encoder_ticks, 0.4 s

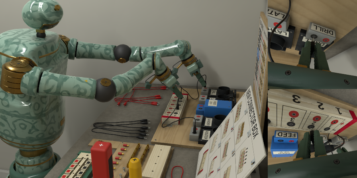R joints 86 -8 -65 55 67 -86 58, 680 102 72, 53 23 -82, -42 91 -1, 9. L joints 89 10 -37 30 59 -81 29, 801 254 76, 53 -2 -85, 4 100 0, 10. Torso joints 240. Base. Camera 641 -1320 625, -11 93 -34, 99 10 -3
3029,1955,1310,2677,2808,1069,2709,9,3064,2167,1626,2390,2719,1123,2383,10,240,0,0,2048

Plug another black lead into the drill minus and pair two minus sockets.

3024,1952,1309,2668,2804,1078,2702,0,3057,2167,1625,2386,2715,1136,2376,0,240,0,0,2048
